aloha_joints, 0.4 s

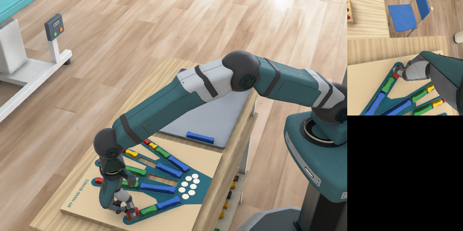R joints -3 54 65 61 0, 649 47 45, -60 -4 -80, 80 5 -60, 0, tips 45 48 119, 20 46 120, 5 41 64. Torso joints 530. Base. Camera 727 819 1001, -19 -75 -64, -97 25 0
[-0.054, 0.948, 1.136, 1.058, -0.008, 0.00, 0.045, 0.048, 0.119, 0.020, 0.046, 0.120, 0.005, 0.041, 0.064, 0.530, 0.000, 0.000, 0.000]

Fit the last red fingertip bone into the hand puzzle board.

[-0.055, 0.957, 1.135, 1.050, -0.016, 0.00, 0.044, 0.049, 0.119, 0.020, 0.046, 0.120, 0.005, 0.040, 0.065, 0.530, 0.000, 0.000, 0.000]
